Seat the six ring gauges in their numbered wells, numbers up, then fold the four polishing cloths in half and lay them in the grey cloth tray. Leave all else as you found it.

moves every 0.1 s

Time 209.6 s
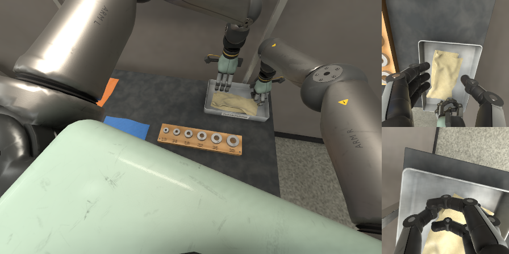C564 R589653372517599502511500401036t500487645i523482616m500540647r477481616e571555300 L536624371500600500519500598062t500541645i523461646m500461646r477461647e473521341

hold
hold
R499499496
hold
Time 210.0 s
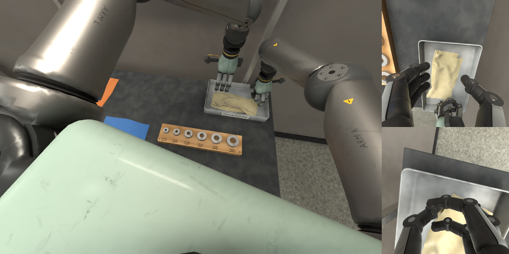C564 R589653371517599502510500401036t500487645i523482616m500540647r477481616e572554299 L536624371500600500519500598062t500541645i523461646m500461646r477461647e473521341

hold
R500501496
R499504496
R499507496
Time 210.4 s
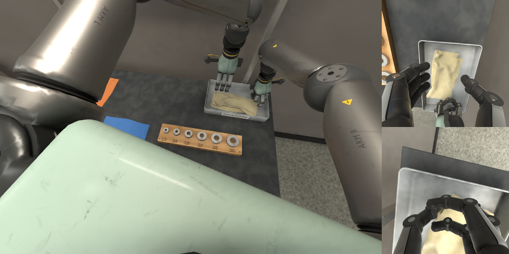C564 R589654371517599502510500401036t500487645i523482616m500540647r477481616e572555299 L536624371500600500519500598062t500541645i523461646m500461646r477461647e473521341

R498507497
R498506497
R498504496
R499504496t500501500
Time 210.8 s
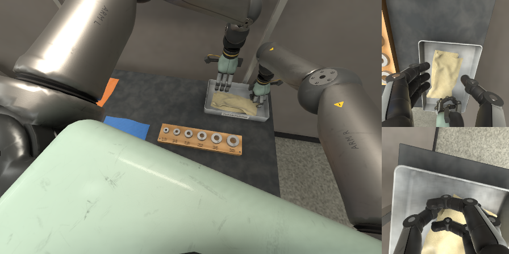C564 R589656372517599502510500401036t500487645i523482616m500541647r477481616e570557300 L536624372500600500519500598062t500541645i523461646m500461646r477461647e473521341

Rt500502499
Rt500503499
Rt500504498
Rt500505497
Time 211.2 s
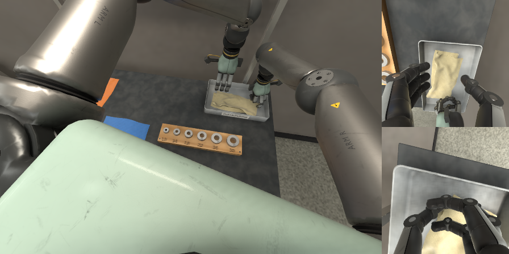C564 R589656371517599501510499401031t500492642i523482616m500540646r477481616e569558300 L536624372500600500519500598062t500541645i523461646m500461646r477461647e473521341

Rt500502499
hold
Rt500500499m500491501
Rt500501498m500493502
R499503497t500501498m500492502
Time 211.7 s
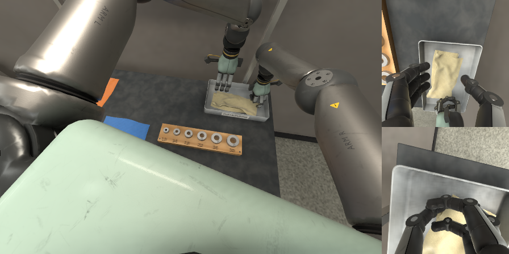C564 R589656371517599501510499401027t500493640i523482616m500538646r477481616e569558300 L536624372500600500519500598062t500541645i523461646m500461646r477461647e473521342

Rt500501498m500492502
Rt500501498m500491501
Rt500501498m500490501 L500500499
Rt500501498m500490501
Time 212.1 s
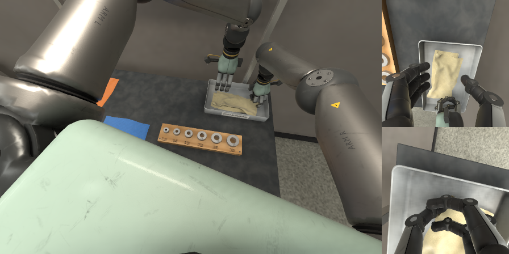C564 R589656371517598500510499401022t500495638i523482616m500534648r477481616e569558300 L536624372500600500519500598062t500541645i523461646m500461646r477461647e473522342

Rm500490501
Rm500490500
Rt500499501m500490500
Rm500490500
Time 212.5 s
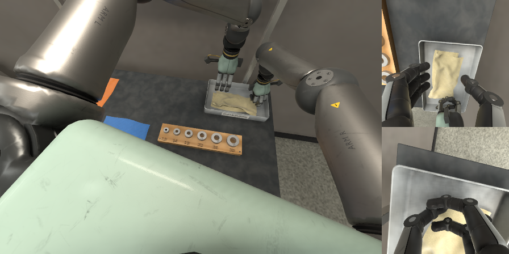C564 R589656371517598501510499401013t500495638i523482616m500526647r477481616e569558300 L536624372500600500519500598062t500541645i523461646m500461646r477461647e473522342

Rt500497503m500490500
Rt500494505m500490499
Rt500493506
Rt500495504
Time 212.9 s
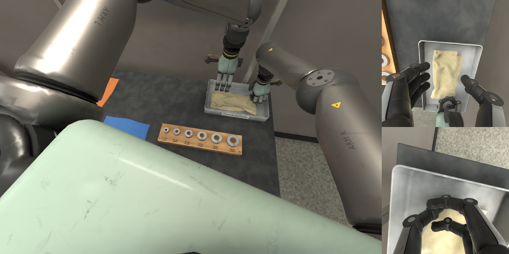C564 R589656371517598501510499401007t500490643i523482616m500514646r477481616e570558300 L536624372500600500519500598062t500541645i523461646m500461646r477461647e473521342

hold
hold
R500496497
R499487497
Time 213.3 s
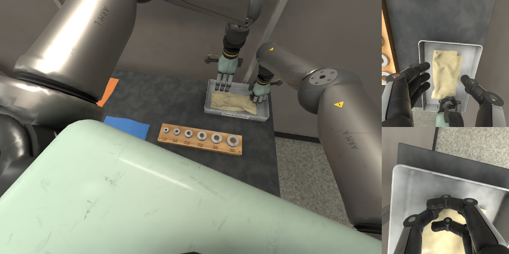C564 R588655371517599501511500401006t500489644i523482616m500513646r477481616e571557300 L536624372500600500519500598062t500541645i523461646m500461646r477461647e473521342

R499474496501502501500
R496464492500504502500
R491458486500508505500
R486460482500511507500
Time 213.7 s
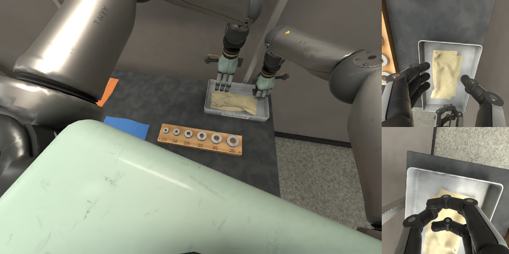C564 R586642369513599501504501400008t500487645i523482616m500513646r477481616e581544297 L536624371500600500519500598062t500541645i523461646m500461646r477461647e473521341

R491474487500509505500
R496491494
hold
hold
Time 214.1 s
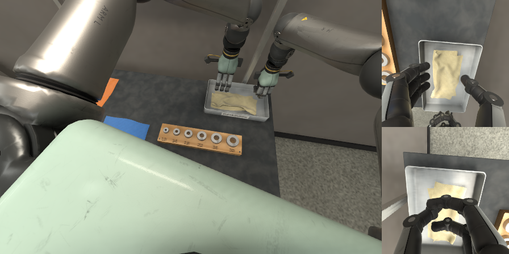C564 R583635366509600501496501400008t500487645i523482616m500513646r477481616e585539295 L536624371500600500519500598062t500541645i523461646m500461646r477461647e473521341

hold
R500499498
R496491493500503502500t500494500i500534530m500504500r500534530
R488476485500509505500t500491500i500535529m500507500r500539530
